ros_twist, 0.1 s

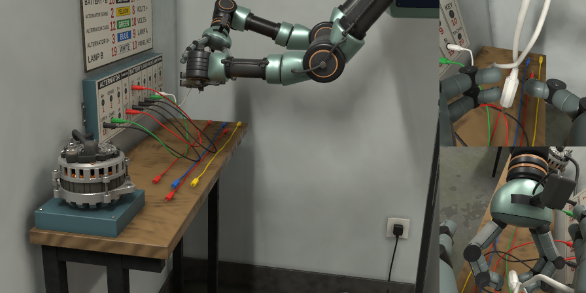R 581 4 266, 1 81 -58, 90 26 37, 126, tips 0 -75 145, 12 75 146, -12 74 147. L 614 -54 207, 19 -92 -35, -98 -20 -2, 22, tips 0 20 129, 12 -19 131, -12 -19 130. Base. Camera 227 1483 501, 20 -93 -30, -98 -22 1

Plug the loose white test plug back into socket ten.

right_twist: {linear: {x: 0.000, y: 0.000, z: 0.000}, angular: {x: 0.00, y: 0.00, z: 0.00}}
right_gripper: {position: 0.126}
right_thumb: {thumb_x: 0.000, thumb_y: 0.000, thumb_z: 0.000}
right_index: {index_x: 0.000, index_y: 0.000, index_z: 0.000}
right_middle: {middle_x: 0.000, middle_y: 0.000, middle_z: 0.000}
left_twist: {linear: {x: -0.004, y: 0.016, z: 0.009}, angular: {x: 0.28, y: 0.06, z: 0.03}}
left_gripper: {position: 0.022}
left_thumb: {thumb_x: 0.000, thumb_y: 0.000, thumb_z: 0.000}
left_index: {index_x: 0.000, index_y: 0.000, index_z: 0.000}
left_middle: {middle_x: 0.000, middle_y: 0.000, middle_z: 0.000}
cmd_vel: {linear: {x: 0.000, y: 0.000}, angular: {z: 0.00}}
